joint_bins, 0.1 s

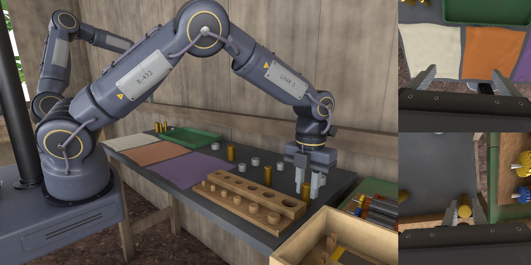R joints 28 46 -3 68 -18 57 -22, 520 -487 42, 0 0 -100, 0 -100 0, 26. L joints 4 20 -3 85 -20 73 -1, 478 321 233, 0 0 -100, 0 -100 0, 110. Torso joints 501. Base. Camera -17 -752 359, 58 77 -26, 79 -62 -6

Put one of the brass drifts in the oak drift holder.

128 128 128 128 128 128 128 49 128 128 128 128 128 128 128 255 128 128 128 128
